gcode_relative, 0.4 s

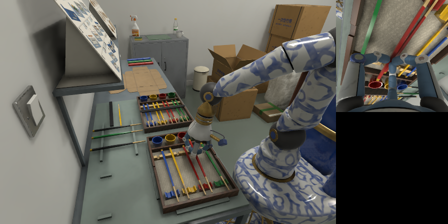R 387 -69 53, 18 4 -98, 98 -1 18, 4, tips 0 -13 131, 6 6 130, -6 6 131. Base. Camera 608 395 569, -21 -81 -54, -97 25 0

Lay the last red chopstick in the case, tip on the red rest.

G91 G1 X1.2 Y1.0 Z-17.2 A4.5 B-1.9 C0.1 S0.0
